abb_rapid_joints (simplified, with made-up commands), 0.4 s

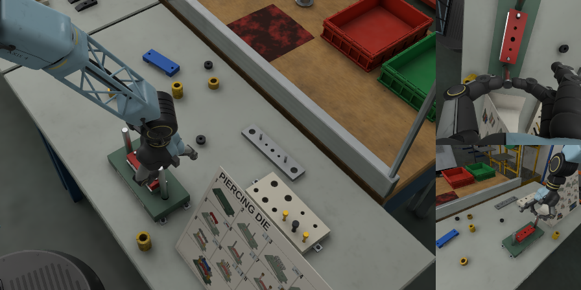R joints 31 30 19 123 0 31 -36, 575 -92 1009, 0 17 -99, 93 37 6, 14, tips 0 -21 158, 30 94 176, 0 16 160, -30 94 176. Torso joints 607. Base. Camera 389 -820 2118, 26 54 -80, 90 -43 0
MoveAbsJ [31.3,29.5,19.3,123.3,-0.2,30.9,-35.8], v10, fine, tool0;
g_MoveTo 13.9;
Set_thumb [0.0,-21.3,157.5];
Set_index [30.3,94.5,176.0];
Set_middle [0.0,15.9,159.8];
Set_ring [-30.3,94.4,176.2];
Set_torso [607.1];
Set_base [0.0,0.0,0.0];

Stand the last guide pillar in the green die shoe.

MoveAbsJ [31.1,29.8,19.2,123.5,-0.3,30.3,-35.7], v20, fine, tool0;
g_MoveTo 0.1;
Set_thumb [0.0,-13.8,154.0];
Set_index [30.3,94.1,176.1];
Set_middle [0.0,2.9,152.7];
Set_ring [-30.3,94.3,176.3];
